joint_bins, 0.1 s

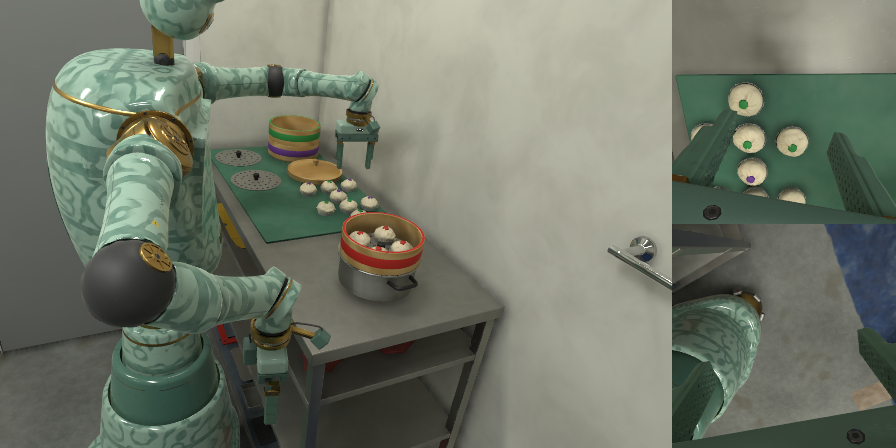R joints 46 91 -83 133 79 -72 71, 239 -380 892, -1 0 -100, 1 -100 0, 110. L joints 89 44 -79 93 126 -119 0, 509 242 1081, 2 -1 -100, -100 -3 -2, 72. Torso joints 393. Base. Camera 176 -1009 1579, 21 86 -47, 98 -18 10

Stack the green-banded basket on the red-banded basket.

128 128 128 128 128 128 128 255 125 141 129 132 127 131 128 166 128 128 128 128
